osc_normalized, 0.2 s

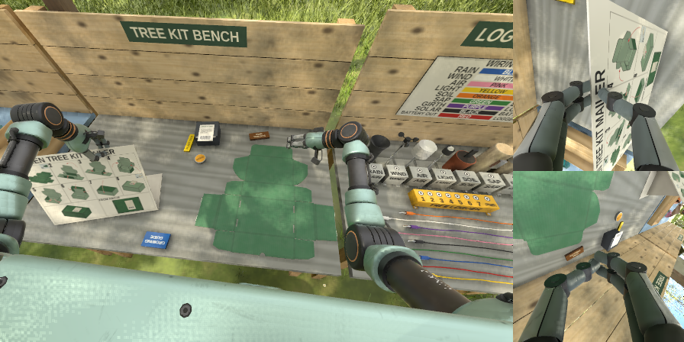R 652 -58 247, 33 72 -61, -34 69 63, 0, tips 0 -6 144, 12 2 146, -12 2 146. L 524 619 262, 30 6 -95, -93 -22 -31, 2, tips 0 8 143, 12 -11 147, -12 -10 146. Base. Head 7 56. Camera 125 10 836, 55 7 -83, 12 -99 0

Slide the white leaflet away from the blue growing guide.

[-0.001, 0.002, 0.001, 0.000, 0.000, 0.000, 1.00, 0.000, 0.000, 0.000, 0.000, 0.000, 0.000, 0.000, 0.000, 0.000, -0.037, 0.156, -0.001, 0.000, 0.000, 0.000, 1.00, 0.000, 0.006, 0.007, 0.000, 0.000, 0.000, 0.000, 0.000, 0.000, 0.000, 0.000, 0.000, 0.000, 0.000]
